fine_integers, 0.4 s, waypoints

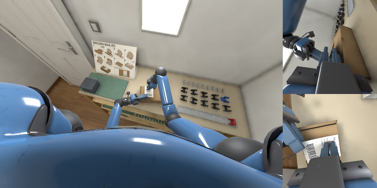R 516 12 942, -3 31 -95, 100 8 0, 9. L 432 24 946, 43 -90 -3, -11 -2 -99, 14. Base. Head 9 63. Camera 94 10 1651, 45 7 -89, 15 -99 0
51624,1207,94208,-19575,-21242,-3109,910,43216,2422,94643,-5684,20180,-20090,1400,0,0,0,1507,10989

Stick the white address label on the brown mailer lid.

48855,893,93813,-19558,-21250,-3113,955,43130,2421,94671,-5670,20175,-20084,1400,-17,-4,0,1509,10985
